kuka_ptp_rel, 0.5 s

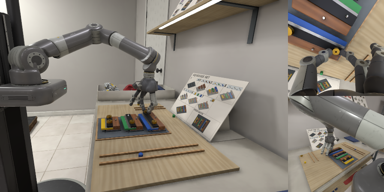R joints -51 64 -72 102 43 84 172, 603 32 74, -2 4 -100, -49 87 5, 22, tips 0 -23 176, 30 108 169, 0 22 179, -30 110 168. Torso joints 733. Base. Camera 449 -776 341, 16 96 -23, 99 -16 4

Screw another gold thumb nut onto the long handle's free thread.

GRIP(31.8)
SET_thumb({thumb_x 0.0, thumb_y -3.8, thumb_z 0.1})
SET_index({index_x 0.0, index_y 13.7, index_z -9.2})
SET_middle({middle_x 0.0, middle_y 3.2, middle_z -0.7})
SET_ring({ring_x 0.0, ring_y 12.4, ring_z -9.4})
